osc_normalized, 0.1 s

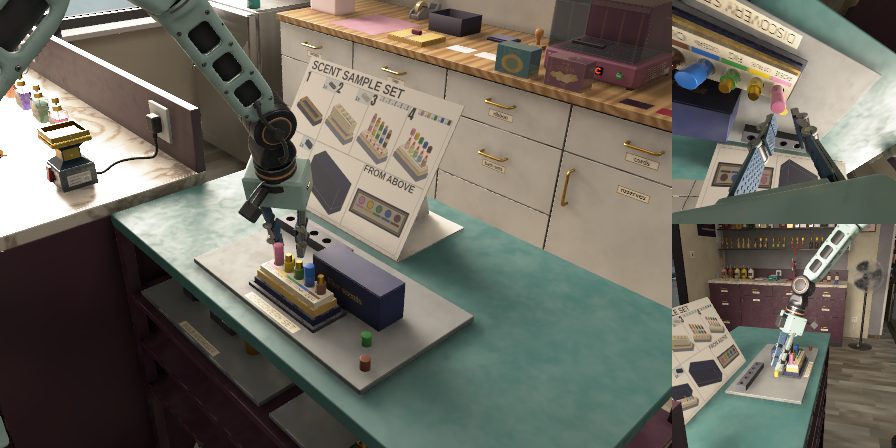R 594 126 62, 25 23 -94, -67 74 0, 28. Camera 90 -673 645, 52 69 -50, 80 -60 1

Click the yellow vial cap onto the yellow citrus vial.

[0.002, 0.001, -0.045, 0.000, 0.000, 0.000, 0.60]
